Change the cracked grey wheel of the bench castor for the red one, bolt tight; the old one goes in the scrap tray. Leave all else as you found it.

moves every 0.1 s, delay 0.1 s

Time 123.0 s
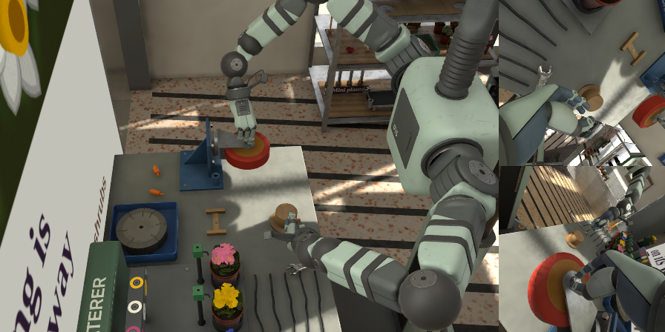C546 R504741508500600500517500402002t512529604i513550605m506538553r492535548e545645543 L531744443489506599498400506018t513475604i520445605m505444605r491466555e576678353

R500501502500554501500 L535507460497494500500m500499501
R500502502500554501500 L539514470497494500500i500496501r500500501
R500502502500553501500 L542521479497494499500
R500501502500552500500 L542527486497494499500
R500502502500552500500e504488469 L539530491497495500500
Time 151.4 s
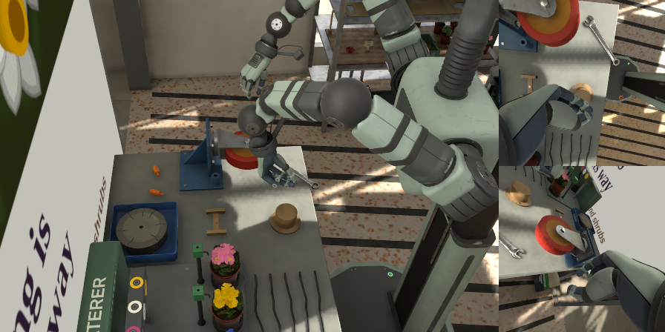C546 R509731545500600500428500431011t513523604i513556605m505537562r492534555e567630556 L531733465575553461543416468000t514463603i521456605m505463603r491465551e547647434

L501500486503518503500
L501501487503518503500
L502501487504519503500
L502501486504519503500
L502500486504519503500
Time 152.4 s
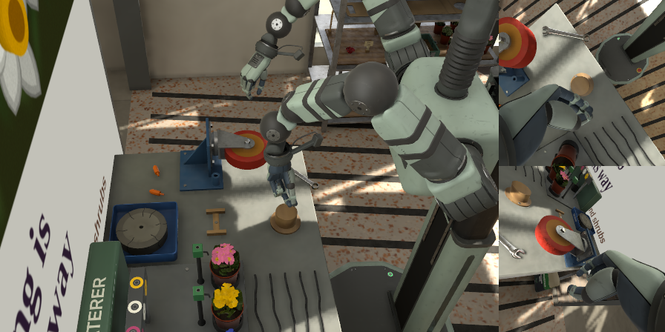C546 R509731545500600500428500431011t513523604i513556605m505537562r492534555e567630556 L530735450528567431517426435000t514463603i521456605m505463603r491465551e555636430

L502504488504519503500e503494489
L501505488503519503500
L501506489502519502500
L501507490501519501500
L501507490500519500500
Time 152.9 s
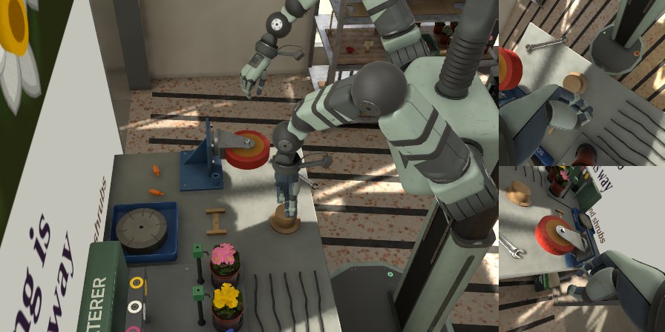C546 R509731545500600500428500431011t513523604i513556605m505537562r492534555e567630556 L530738444500572431496431428000t514463603i521456605m505463603r491465551e558633426

L501508491500519500500
L501508491500519500500
L501509491500520500500
L500510491500520500500
L500511492500519500500
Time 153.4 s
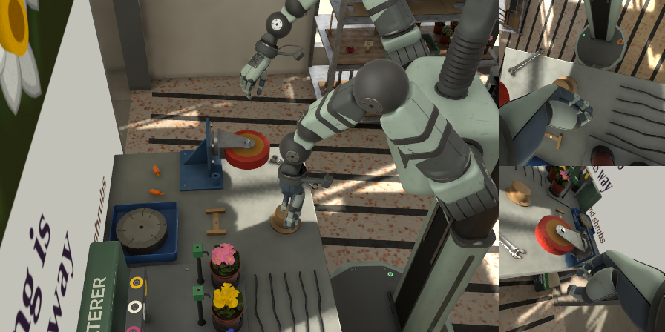C546 R509731545500600500428500431011t513523604i513556605m505537562r492534555e567630556 L529742439475572435471431434000t514463603i521456605m505463603r491465551e558632427

L500511492500519500500
L500511492500519500500
L500511492500519500500
L500511492499519500500
L500511492500520500500
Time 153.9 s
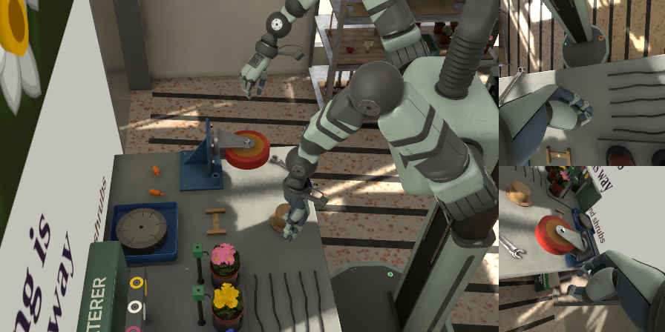C546 R509731545500600500428500431011t513523604i513556605m505537562r492534555e567630556 L527748436454572448450431448000t514464603i521456605m505463603r491465551e557634427

L500511491500520500500
L500511492500519500500
L500511493500519500500e494506495
L500515494500518500500e491510495
L500521495500514500500m500497501e487515498
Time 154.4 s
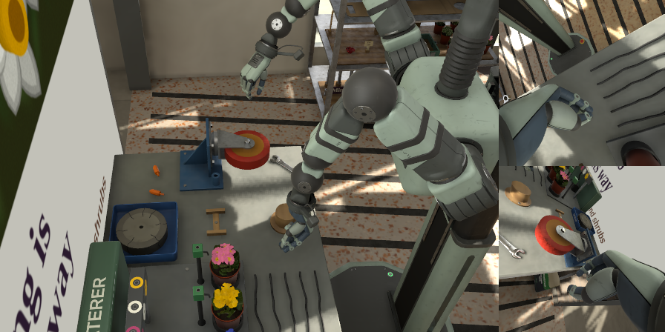C546 R509731545500600500428500431011t513523604i513556605m505537562r492534555e567630556 L526754432439572468435431470000t514464603i521456605m505463603r491465551e554636426

L501522496500511500500e486517501
L501519498500508500500e488515502
L501513499500505500500e492511502
L501506500e496505501
hold
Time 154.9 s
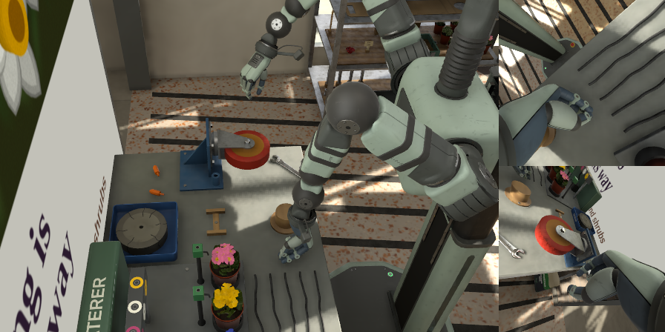C546 R509731545500600500428500431011t513523604i513556605m505537562r492534555e567630556 L526763431435572478430431481000t514464603i521456605m505462603r491465551e548643426

hold
hold
L502497501501499497500
L503494503503498493500
L504490505505498489500t499499500
L504488505506497486500
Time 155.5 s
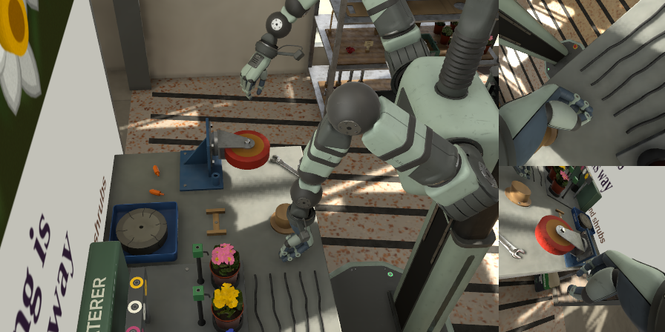C546 R509731545500600500428500431011t513523604i513556605m505537562r492534555e567630556 L526762432437574478428433479000t514464603i521456605m505462603r491465551e549643425

L504487506507497485500
L505487506507497484500
L505488507506497484500
L505488507506497485500
L505488507507497485500
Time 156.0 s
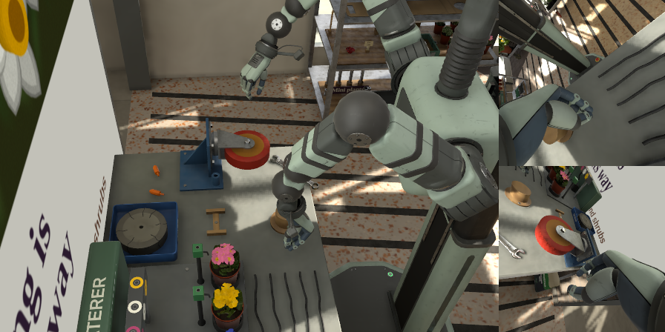C546 R509731545500600500428500431011t513523604i513556605m505537562r492534555e567630556 L529756436463592486414460468000t514463603i521456606m505462603r491465551e550640416

L505488506507497484500
L504488506506497484500
L504489506506497485500
L504491505505498488500
L503493504504498491500
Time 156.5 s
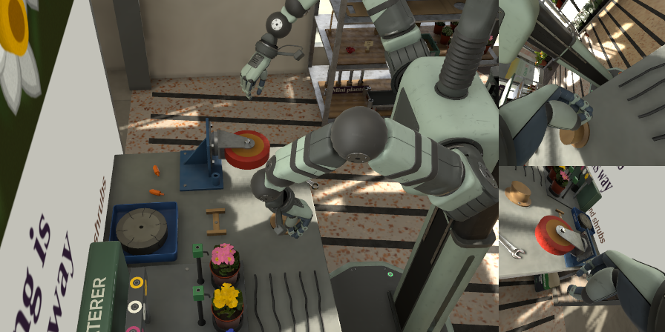C546 R509731545500600500428500431011t513523604i513556605m505537562r492534555e567630556 L532749440491599496409490460000t514463603i521456606m505462603r491465551e548644409

L502496502502499495500
L502499500501500498500
hold
hold
hold
Lt498505502i500496501m500500499
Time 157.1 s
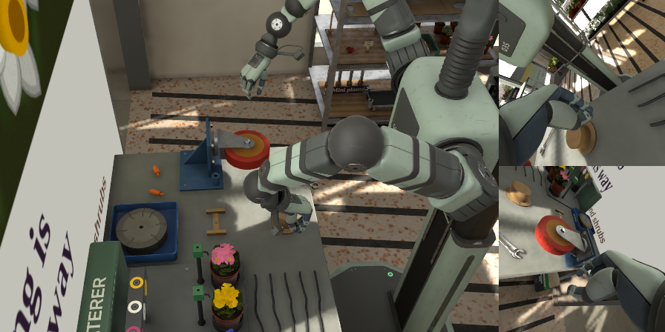C546 R509731545500600500428500431011t513523604i513556605m505537562r492534555e567630556 L533747441500600500409500459000t514463603i521456606m505462603r491465551e547646407

Lt498517504i501483503m499505489r500500501
Lt498535503i498468502m499506473r500500502
Lt498534501i492462497m500501466r500501504
Lt500531496i493475496m501496474r500501504
Li495486496m502496489
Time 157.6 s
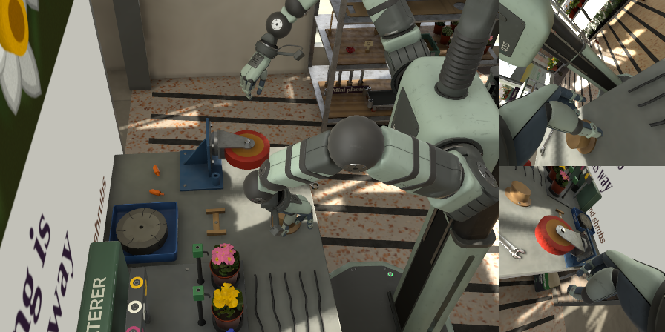C546 R509731545500600500428500431011t513523604i513556605m505537562r492534555e567630556 L533747441500600500409500459040t512497607i516420607m504467570r491466554e547646407

Li497493497
Li499495498m500499498
Lm500499498
Lt500499501i500501501
L502500507500499500500t500492500i500509499
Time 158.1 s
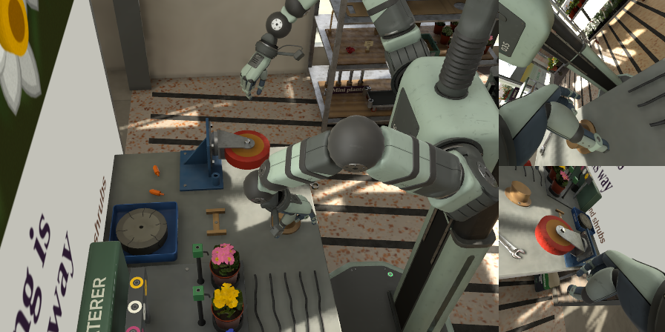C546 R509731545500600500428500431011t513523604i513556605m505537562r492534555e567630556 L533747441500600500409500459060t513510603i513411604m505464563r491466555e548646407

L504499518500497500500t500489497i500513495
L507498531500495500500t500488494i500513490
L510498542500494500500i500510488
L511498548500493500500i500509492e493509509
L510497549501493500500i501509496
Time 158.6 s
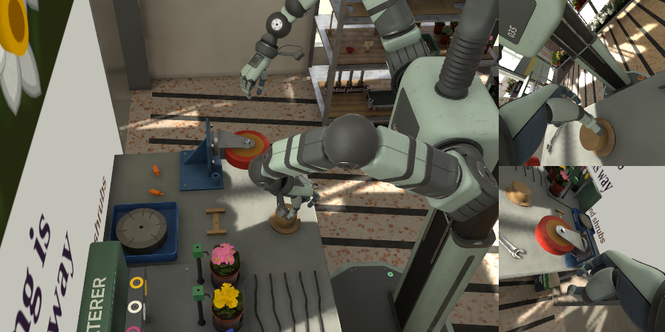C546 R509731545500600500428500431011t513523604i513556605m505537562r492534555e567630556 L536746456500600499412499452031t516490604i513431593m505464562r491466555e546647409

L509498548501493500500t499505490i501509500
L508500549501493501500t499500488i500505500
L507503550500492501500t500495491i501505500
L504506550500491500500t500492494i500503500
L502509548501491500500t501490497
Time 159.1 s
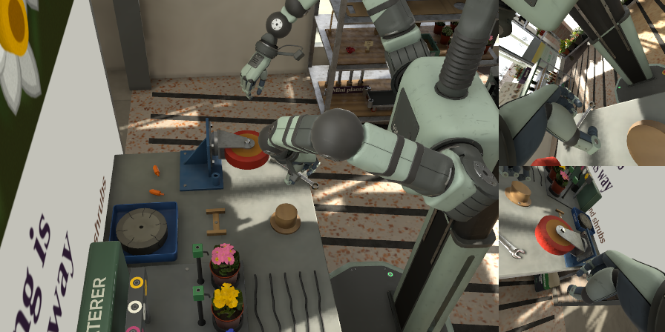C546 R509731545500600500428500431011t513523604i513556605m505537562r492534555e567630556 L540746483499600499420499440026t513491592i514441591m505464562r491466555e542653419

L500512547501491500500
L498515545501491501500t500496500
L498518542501491501500t500499500
L498521530500494500500t500498500
L497524514500497500500t500499500i500501500
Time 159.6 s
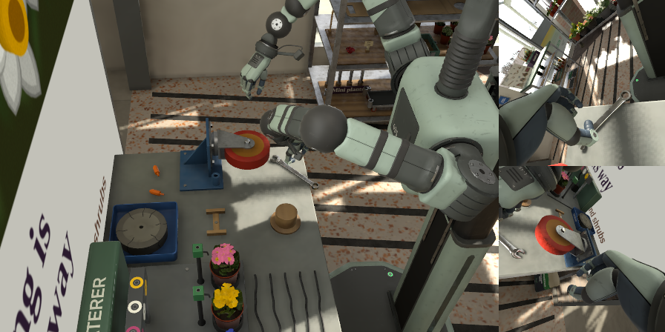C546 R509731545500600500428500431011t513523604i513556605m505537562r492534555e567630556 L539754507500600500431500428017t514482590i514442592m505464562r491466555e539664435

L497523502t500498500i500503499m500500499r500500499
L498518499i500499500m500500501r501500500e497515501
L500512498t501498500i500499500m500500501
L500506499
L500503499
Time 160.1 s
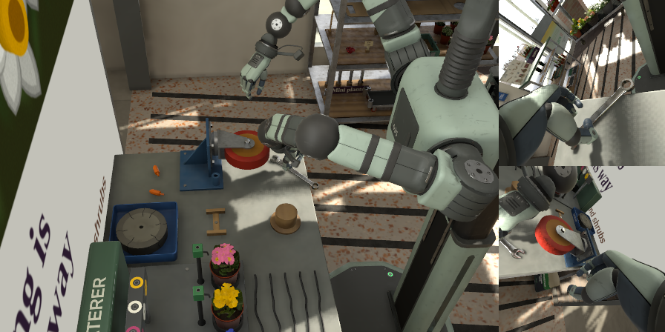C546 R509731545500600500428500431011t513523604i513556605m505537562r492534555e567630556 L537763509500600500432500427014t514480590i514442591m505464563r492466555e538673440

hold
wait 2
Lr499500500
L501502499
L501503498
L500505498
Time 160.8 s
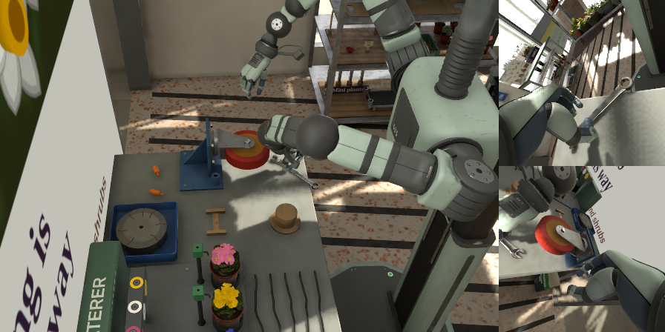C546 R509731545500600500428500431011t513523604i513556605m505537562r492534555e567630556 L537764509500600500432500427013t514479590i514442591m505464563r491467555e538674440

L500505498500501500500
L500505498
L500505498
L500505499
L500505499
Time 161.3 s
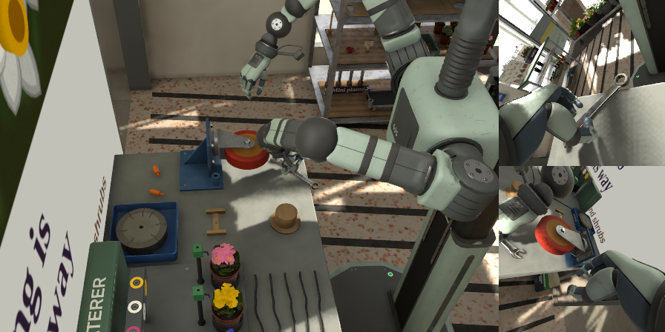C546 R509731545500600500428500431011t513523604i513556605m505537562r492534555e567630556 L537767508500600499431500428013t514479590i514442591m505464563r491467555e538675440

L501505499
L501506499
L501506499
L501505499
L501505500
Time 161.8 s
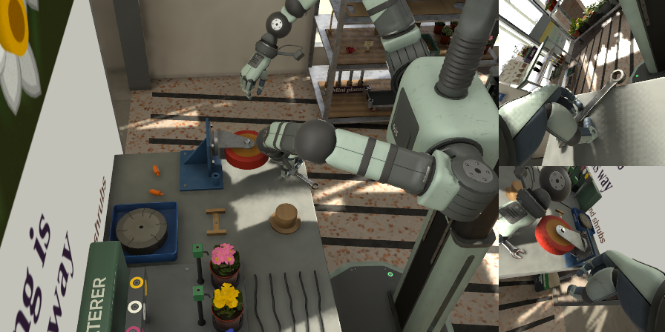C546 R509731545500600500428500431011t513523604i513556605m505537562r492534555e567630556 L536770508500600499431500428013t514479590i514442591m505464563r491467555e538678441

L501505500
L501499499
hold
hold
hold
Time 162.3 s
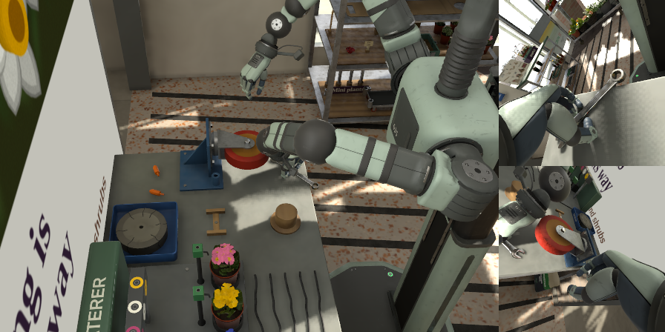C546 R509731545500600500428500431011t513523604i513556605m505537562r492534555e567630556 L536770508500600499431500428013t514479590i514443591m505464563r491467555e538678441

L501500499
hold
Lt500497500i500503500
Lt500495500i500505500
hold
Li501505500
Lt500498500i501505500
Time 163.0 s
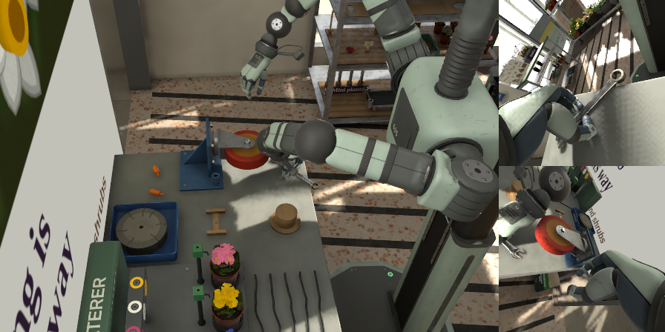C546 R509731545500600500428500431011t513523604i513556605m505537562r492534555e567630556 L537770508500600500431500428008t515475590i515446591m505464563r491467555e538678441

hold
Lt500498500i500505500
Lt500501500i500501500
L501501499t500499499i500502499m500500499r500500499
Lt501497498i501503498m500500497r500500498
Lt501495498i501504498r500500497
Lm500500497
L501501499t500496499m500500497r500500498
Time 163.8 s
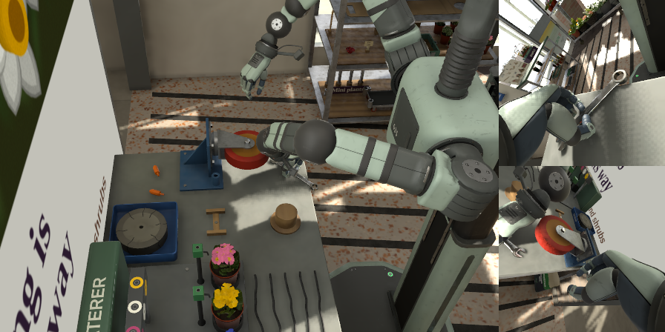C546 R509731545500600500428500431011t513523604i513556605m505537562r492534555e567630556 L537770508500600500431500428004t515474590i516451591m505463560r491466553e538678441

Lr500499498
L501502499m500500498
hold
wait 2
L501496499
L501491499
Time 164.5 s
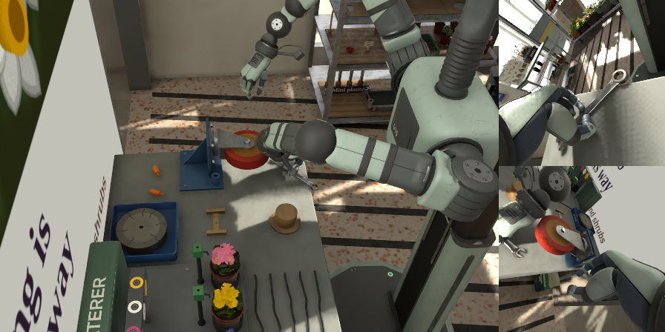C546 R509731545500600500428500431011t513523604i513556605m505537562r492534555e567630556 L537770508500600500431500428004t515473590i516451591m505463557r491465551e538678441

L501488500501501500500
L501489500t500495498i500505498m500499499r500499499
L501493499t500494497i500506497m500499498r500499498
hold
Lt500493497i501507496m500500498r500499498
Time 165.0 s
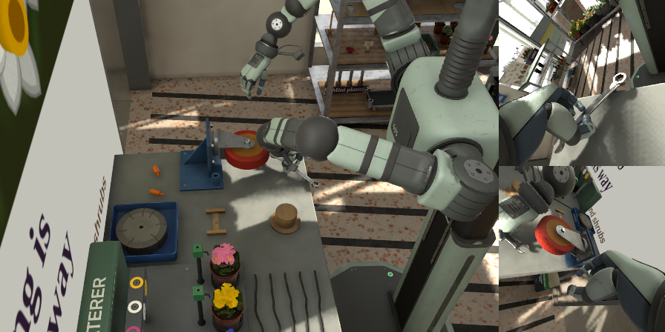C546 R509731545500600500428500431011t513523604i513556605m505537562r492534555e567630556 L537766508500600500430500428004t515473590i515451592m505463555r491465549e538674440

hold
L501499498
L503494491500497500500
L505489481500495500500
L506483470500493500500
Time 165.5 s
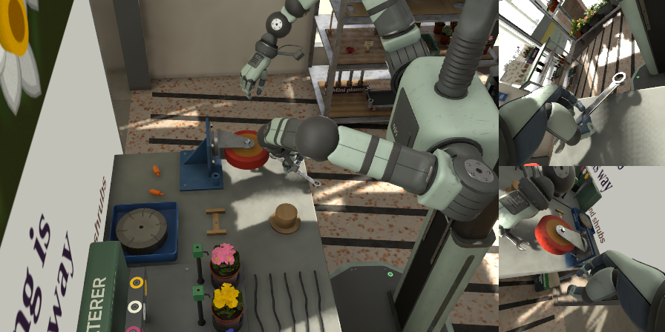C546 R509731545500600500428500431011t513523604i513556605m505537562r492534555e567630556 L537764506500600500432500426004t515473590i515451592m505463554r491464548e538673438

L507479464500491500500
L506480464500488500500
L503484467500486500500
L500489472500483500500e504489463
L498493477499481500500e504494467
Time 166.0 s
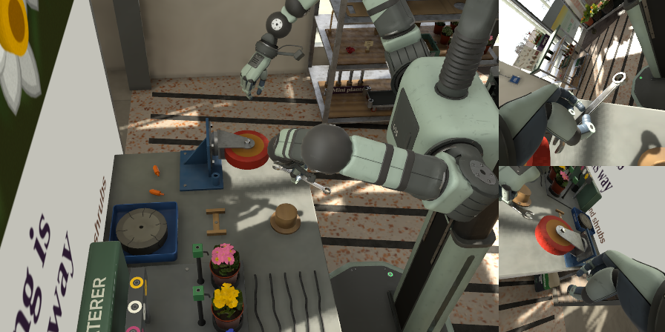C546 R509731545500600500428500431011t513523604i513556605m505537562r492534555e567630556 L539755488500600500449500414004t515473590i515451592m505463554r491464548e539661419

L497495479499481500500
L496495479499481500500
L496496479499481500500
L496496479499481500500
L495496478499481501500
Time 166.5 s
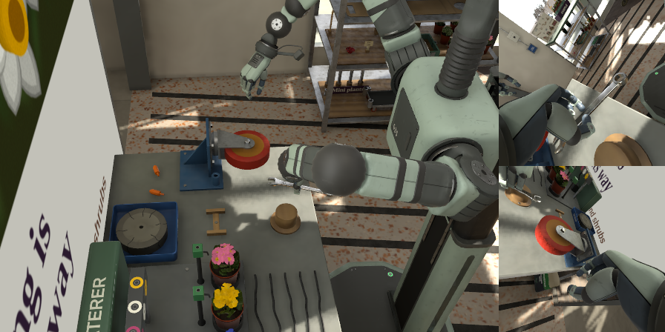C546 R509731545500600500428500431011t513523604i513556605m505537562r492534555e567630556 L537752477500600498483498401004t515473590i515451592m505463554r491464548e542658403

L495496478500481501500
L496497479500480500500
L496498478499480500500
L496498478499481500500
L496498479499481500500
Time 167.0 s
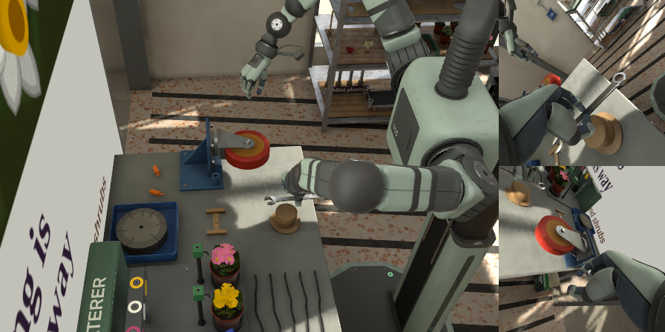C546 R509731545500600500428500431011t513523604i513556605m505537562r492534555e567630556 L534750466500600497519497402004t515473590i515451592m505463554r491464548e547655392

L496499479499481500500
L496500480499481499500
L497500480499481499500e508499488
L497500480499480499500
L497501480499480499500
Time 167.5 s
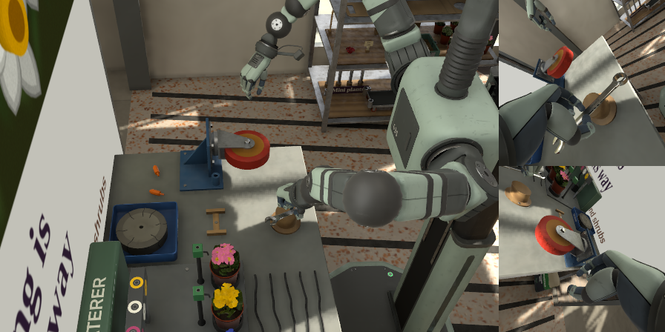C546 R509731545500600500428500431011t513523604i513556605m505537562r492534555e567630556 L532750455503600496553495415004t515473590i515451592m505463554r491464548e552653384

L497501480499481499500
L497502480498481499500
L497502480498481499500
L497502480499481499500
L497502480499481499500
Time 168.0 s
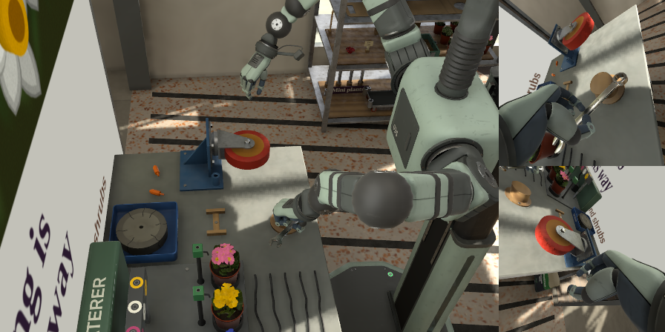C546 R509731545500600500428500431011t513523604i513556605m505537562r492534555e567630556 L530751444507600496579492439004t515473590i515451592m505463554r491464548e555651382

L497503479499481499500
L497502480499481499500
L497502480499480499500
L498503481499480498500
L498505482499481499500e496498507
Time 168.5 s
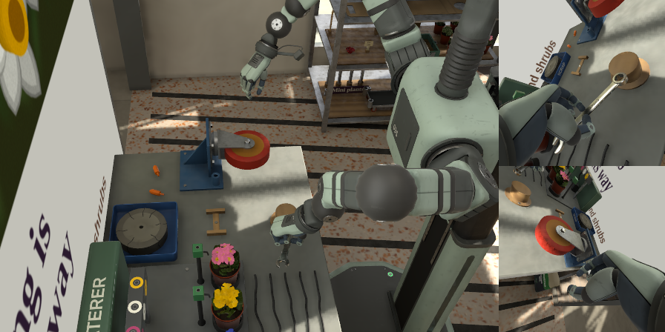C546 R509731545500600500428500431011t513523604i513556605m505537562r492534555e567630556 L528752434510599498594489468004t515473590i515451592m505463554r491464548e556649383

L498507483499481499500e494500509
L499512485499481498500e490504512
L500516487499481498500
L502520489500481498500
L502521490501481498500
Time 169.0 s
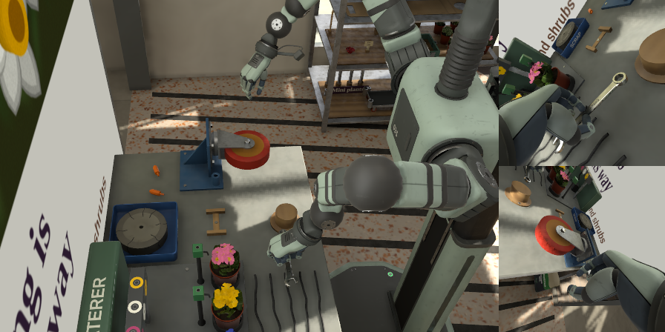C546 R509731545500600500428500431011t513523604i513556605m505537562r492534555e567630556 L527758425515599501599485507004t515473590i515451592m505463554r491464548e552650388

L502519492500484498500
L502514494500488499500
L502508497
L501503499500498500500
hold
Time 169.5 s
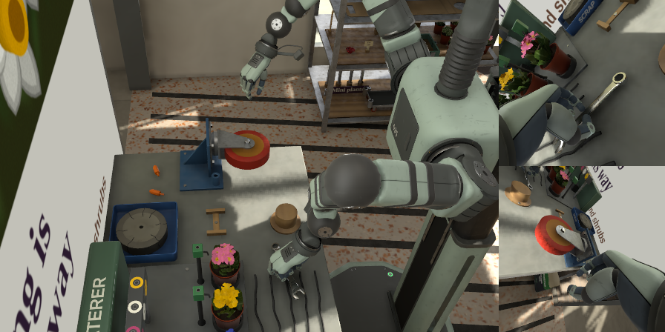C546 R509731545500600500428500431011t513523604i513556605m505537562r492534555e567630556 L528766422517598505594483528004t515473590i515451592m505463554r491464548e546655394

L501499500
hold
L501501500
L501502500
L501504500
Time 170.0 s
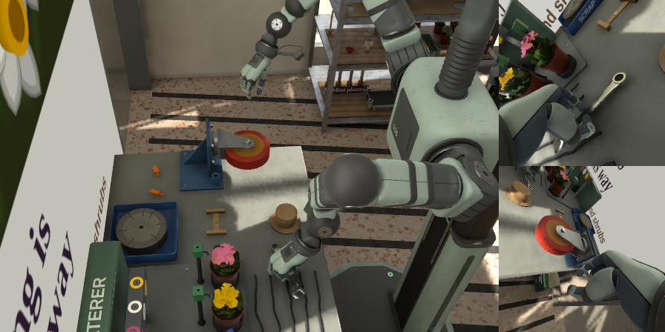C546 R509731545500600500428500431011t513523604i513556605m505537562r492534555e567630556 L528766422517598505594482528004t515473590i515451592m505463554r491464548e546655395

L501505500
L501505500i502508496m500499499r500500499
L501505499
L501505499
L501505500
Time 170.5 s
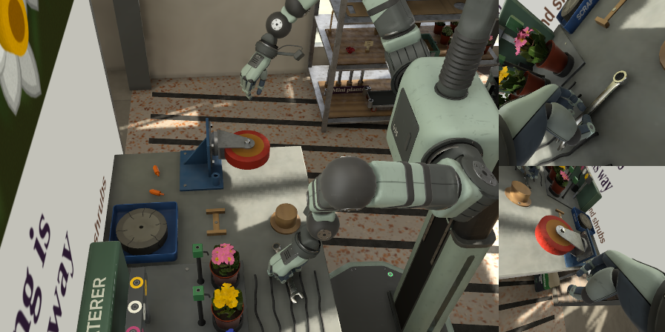C546 R509731545500600500428500431011t513523604i513556605m505537562r492534555e567630556 L528769422517598505594482528004t515473590i516452592m505462553r491464547e544657395

L501505500
L501500500
hold
hold
hold
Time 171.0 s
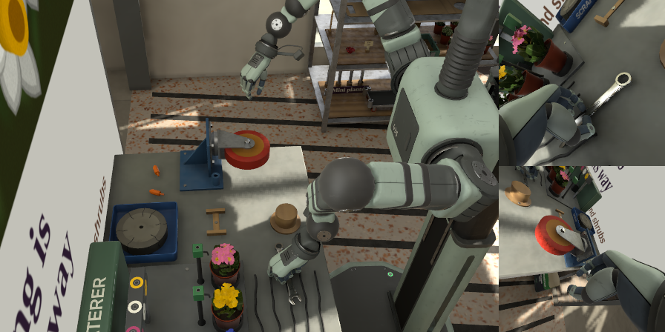C546 R509731545500600500428500431011t513523604i513556605m505537562r492534555e567630556 L528769422517598505594483528004t514474591i517453592m505462553r491464547e544658395

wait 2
Lt501493497i500506497
Lt500497499i500502499
Lt500501500i501500500
Li500499500
hold
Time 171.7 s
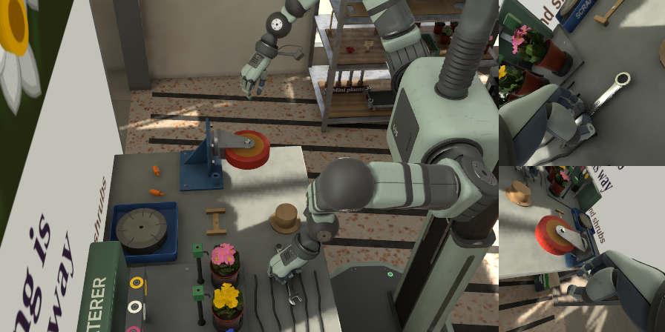C546 R509731545500600500428500431011t513523604i513556605m505537562r492534555e567630556 L528769422517598505594482528004t514474591i516452592m505462553r491464547e544658395

Lt500503500i499494500m500501504r500501503
Lt500507501i498491500m500500505r500502505
Lt500506500i498491500m500500505r500502506
Lt500503499m500500505r500501505
Lm500501504
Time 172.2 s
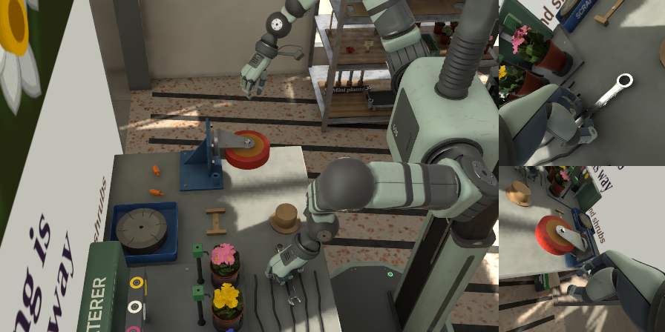C546 R509731545500600500428500431011t513523604i513556605m505537562r492534555e567630556 L528769422517598505594482528014t514480591i515444592m505462558r491466552e544658395

Lm500501503r500500502
L501496500
L501490500
L501482500
L501474500
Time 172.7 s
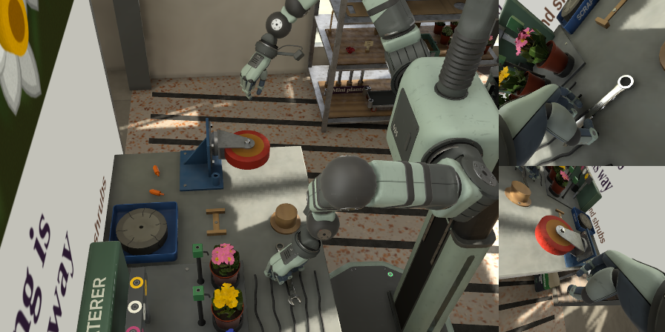C546 R509731545500600500428500431011t513523604i513556605m505537562r492534555e567630556 L528767422517598505594483528015t514480590i514442592m505463562r491466555e545656395

L501467499
L501463499
L501467500
L501474500
L500485500
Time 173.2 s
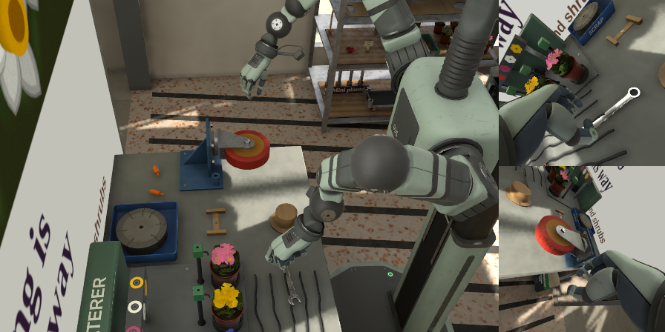C546 R509731545500600500428500431011t513523604i513556605m505537562r492534555e567630556 L528752422517599505594483528015t514480590i514441592m505463562r491466555e555642393

hold
hold
hold
hold
hold
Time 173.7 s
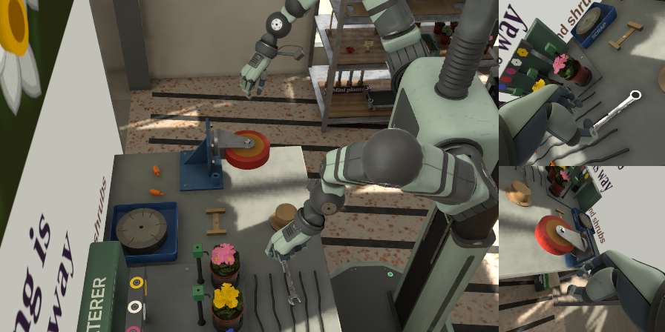C546 R509731545500600500428500431011t513523604i513556605m505537562r492534555e567630556 L527747422517598505594482528015t514480590i514441592m505463562r491466555e558639392

hold
hold
hold
hold
hold
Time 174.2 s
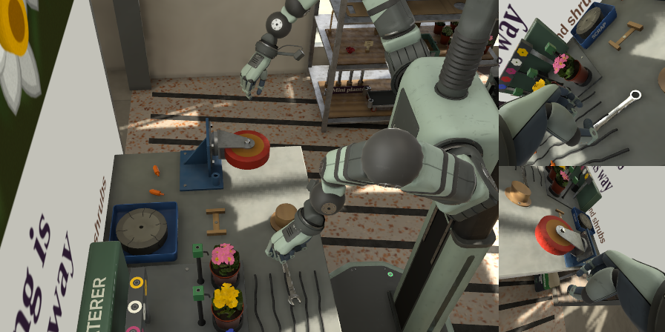C546 R509731545500600500428500431011t513523604i513556605m505537562r492534555e567630556 L528747422517598505594483528015t514480590i514441592m505463562r491466555e558639392

hold
hold
hold
hold
hold
